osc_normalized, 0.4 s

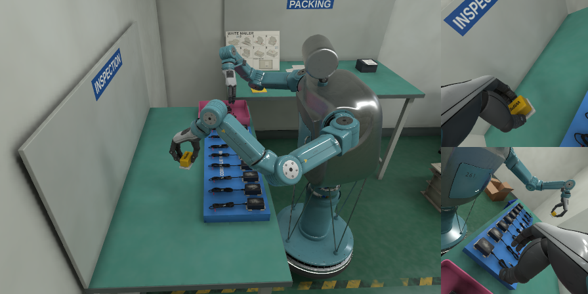R 470 -240 194, 0 1 -100, 0 100 1, 53, tips 15 12 124, 21 81 125, 4 80 125. L 662 299 229, -1 0 -100, -95 31 1, 24, tips 15 -27 124, 21 -66 125, 4 -67 125. Base. Camera 580 1112 838, -3 -82 -57, -100 4 0

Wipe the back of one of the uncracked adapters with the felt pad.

[0.000, 0.000, 0.000, 0.000, 0.000, 0.000, -0.11, 0.000, 0.000, 0.000, 0.000, 0.000, 0.000, 0.000, 0.000, 0.000, 0.000, 0.000, 0.000, 0.000, 0.000, 0.000, 0.81, 0.000, 0.000, 0.000, 0.000, 0.000, 0.000, 0.000, 0.000, 0.000, 0.012, 0.000, 0.000]
